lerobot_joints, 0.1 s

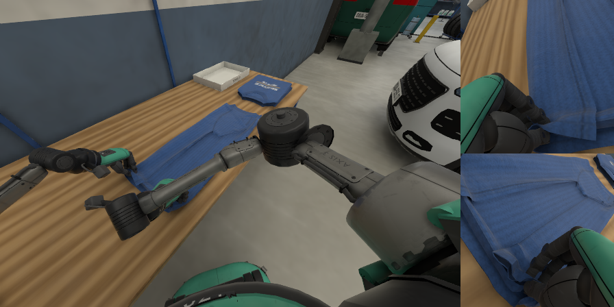R joints 83 0 -106 101 -137 102 -52, 381 92 30, 4 -1 -100, 92 -40 4, 0, tips 17 40 124, 22 56 125, 3 54 124, -12 52 122, -28 53 109. L joints 37 55 -40 100 63 -52 -5, 535 233 32, 4 -2 -100, -83 56 -4, 0, tips 14 -38 125, 22 -53 126, 1 -52 125, -13 -47 122, -27 -49 109. Torso joints 257. Base. Head -15 42. Camera 128 -22 509, 64 -19 -75, -26 -97 3
{"right_j1.pos": 83.0, "right_j2.pos": -0.1, "right_j3.pos": -106.0, "right_j4.pos": 100.7, "right_j5.pos": -137.3, "right_j6.pos": 102.0, "right_j7.pos": -51.9, "right_grip.pos": 0, "right_thumb_x.pos": 16.8, "right_thumb_y.pos": 40.3, "right_thumb_z.pos": 124.0, "right_index_x.pos": 22.0, "right_index_y.pos": 55.9, "right_index_z.pos": 124.6, "right_middle_x.pos": 3.0, "right_middle_y.pos": 54.3, "right_middle_z.pos": 123.7, "right_ring_x.pos": -12.4, "right_ring_y.pos": 51.8, "right_ring_z.pos": 121.7, "right_little_x.pos": -27.8, "right_little_y.pos": 53.1, "right_little_z.pos": 109.3, "left_j1.pos": 36.6, "left_j2.pos": 55.2, "left_j3.pos": -39.7, "left_j4.pos": 100.1, "left_j5.pos": 62.8, "left_j6.pos": -52.0, "left_j7.pos": -4.6, "left_grip.pos": 0, "left_thumb_x.pos": 14.1, "left_thumb_y.pos": -38.5, "left_thumb_z.pos": 125.3, "left_index_x.pos": 22.1, "left_index_y.pos": -52.8, "left_index_z.pos": 126.3, "left_middle_x.pos": 1.1, "left_middle_y.pos": -52.1, "left_middle_z.pos": 125.2, "left_ring_x.pos": -12.7, "left_ring_y.pos": -47.4, "left_ring_z.pos": 121.9, "left_little_x.pos": -27.1, "left_little_y.pos": -49.0, "left_little_z.pos": 109.3, "t1.pos": 257.4, "forward.pos": 0.0, "left.pos": 0.0, "turn_left.pos": 0.0, "pan.pos": -15.0, "tilt.pos": 42.1}

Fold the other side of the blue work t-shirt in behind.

{"right_j1.pos": 82.2, "right_j2.pos": -1.3, "right_j3.pos": -107.4, "right_j4.pos": 99.8, "right_j5.pos": -138.6, "right_j6.pos": 102.0, "right_j7.pos": -50.6, "right_grip.pos": 0, "right_thumb_x.pos": 21.3, "right_thumb_y.pos": 79.4, "right_thumb_z.pos": 100.0, "right_index_x.pos": 19.5, "right_index_y.pos": 35.8, "right_index_z.pos": 114.7, "right_middle_x.pos": 4.3, "right_middle_y.pos": 44.7, "right_middle_z.pos": 119.2, "right_ring_x.pos": -12.3, "right_ring_y.pos": 51.7, "right_ring_z.pos": 121.3, "right_little_x.pos": -27.8, "right_little_y.pos": 53.2, "right_little_z.pos": 109.3, "left_j1.pos": 34.5, "left_j2.pos": 56.2, "left_j3.pos": -39.3, "left_j4.pos": 100.2, "left_j5.pos": 63.4, "left_j6.pos": -49.2, "left_j7.pos": -5.5, "left_grip.pos": 0, "left_thumb_x.pos": 20.9, "left_thumb_y.pos": -84.4, "left_thumb_z.pos": 97.8, "left_index_x.pos": 18.0, "left_index_y.pos": -26.8, "left_index_z.pos": 113.1, "left_middle_x.pos": 4.6, "left_middle_y.pos": -40.6, "left_middle_z.pos": 119.1, "left_ring_x.pos": -12.6, "left_ring_y.pos": -47.2, "left_ring_z.pos": 121.7, "left_little_x.pos": -27.1, "left_little_y.pos": -49.7, "left_little_z.pos": 109.3, "t1.pos": 257.5, "forward.pos": -0.1, "left.pos": 0.1, "turn_left.pos": 0.0, "pan.pos": -15.0, "tilt.pos": 42.1}
